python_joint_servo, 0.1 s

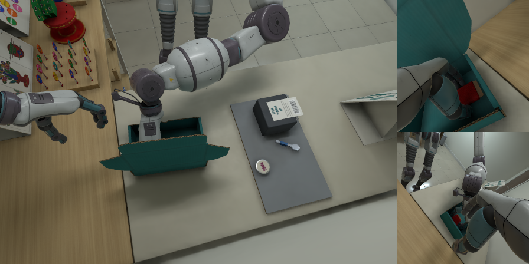R joints 93 37 -83 61 122 -87 -107, 787 -223 1055, 14 10 -99, -57 82 1, 77, tips 21 9 153, 29 106 155, 6 107 154. L joints 61 14 -67 82 15 -80 71, 765 -63 843, 1 0 -100, -98 -18 0, 58, tips 21 -17 153, 30 -95 155, 6 -95 155. Torso joints 546. Base. Camera 1036 75 1633, -40 2 -92, -4 100 4
right.servo_j([1.623, 0.645, -1.457, 1.057, 2.127, -1.525, -1.862])
right.gripper.move(0.077)
right.move_thumb(0.021, 0.009, 0.153)
right.move_index(0.029, 0.106, 0.155)
right.move_middle(0.006, 0.107, 0.154)
left.servo_j([1.070, 0.252, -1.169, 1.430, 0.259, -1.391, 1.240])
left.gripper.move(0.058)
left.move_thumb(0.021, -0.017, 0.153)
left.move_index(0.030, -0.095, 0.155)
left.move_middle(0.006, -0.095, 0.155)
torso.move(0.546)
base.move(0.000, 0.000, 0.000)

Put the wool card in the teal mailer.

right.servo_j([1.624, 0.644, -1.457, 1.055, 2.127, -1.525, -1.863])
left.servo_j([1.070, 0.251, -1.170, 1.427, 0.258, -1.390, 1.240])
left.gripper.move(0.073)
left.move_thumb(0.021, -0.011, 0.153)
left.move_index(0.030, -0.104, 0.155)
left.move_middle(0.006, -0.104, 0.155)
